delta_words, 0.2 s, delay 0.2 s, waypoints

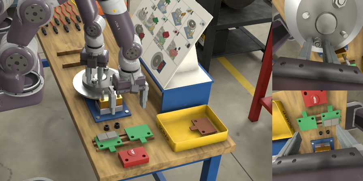R 23 909 1153, 0 100 0, -93 0 -36, 94. L -101 969 1382, 0 100 0, 99 0 -16, 31. Base. Camera 1070, 3 59 81, 100 -6 0

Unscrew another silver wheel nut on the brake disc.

R right 0 L right 0 cw 41 B501500500
